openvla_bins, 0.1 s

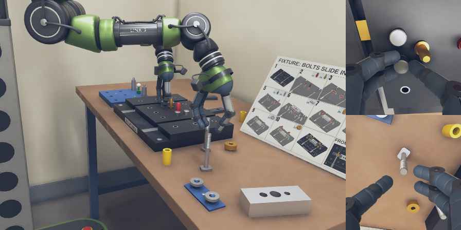R 98 24 797, -5 94 33, -78 -24 57, 26, tips 0 -22 146, 12 21 146, -12 21 146. L -34 -53 1178, -7 94 34, 29 34 -89, 10, tips 0 14 145, 12 -13 146, -12 -13 146. Base. Camera 413, 5 -94 -33

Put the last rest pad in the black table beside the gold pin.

128 128 128 128 128 128 54 128 128 128 128 128 128 128 128 128 128 129 128 128 128 128 0 128 128 128 128 128 128 128 128 128 128 128 128
